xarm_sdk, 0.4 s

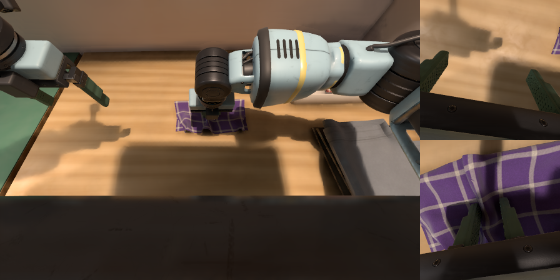R 511 -3 816, 30 2 -95, 3 -100 -1, 28. L 431 282 969, 19 0 -98, -1 -100 0, 110. Base. Head 0 62. Camera 200 0 1223, 47 0 -88, 0 -100 0
right.set_servo_cartesian([511.3, -2.8, 816.2, -179.6, -17.5, 1.9])
right.set_gripper_position(215)
left.set_servo_cartesian([430.9, 281.9, 969.3, -179.8, -11.2, -0.8])
left.set_gripper_position(847)
base.move(0.0, 0.0, 0.0)
head.move(0.0, 61.9)

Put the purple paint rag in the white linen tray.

right.set_servo_cartesian([511.1, -2.8, 813.2, -179.7, -17.3, 1.9])
right.set_gripper_position(84)
left.set_servo_cartesian([431.3, 282.0, 969.1, -179.8, -11.1, -0.8])
base.move(0.0, 0.1, 0.0)
